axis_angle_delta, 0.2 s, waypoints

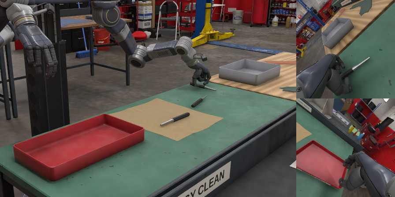R 474 -353 244, 0 0 -100, 100 0 0, 40, tips 15 19 124, 23 74 125, 6 74 125, -10 40 66, -21 39 59. L 406 521 3, 0 0 -100, -11 -99 0, 19, tips 17 -23 107, 17 -70 107, 6 -44 74, -10 -40 66, -22 -39 59. Base. Camera 1428 -901 520, -66 68 -32, 72 70 1

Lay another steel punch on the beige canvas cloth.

right position: 0.0 0.0 0.0; gripper: 4.0; thumb: 0.0 0.0 0.0; index: 0.0 0.0 0.1; middle: 0.0 0.0 0.1; ring: 0.0 0.0 0.0; little: 0.0 0.0 0.0
left position: 0.1 0.0 -0.7; rotation: 0.25 -0.97 0.00 0.1; thumb: 0.0 0.0 0.0; index: 0.0 0.0 0.0; middle: 0.0 0.0 -0.1; ring: 0.0 0.0 0.0; little: 0.1 0.0 0.0
base: 0.0 0.1 0.0
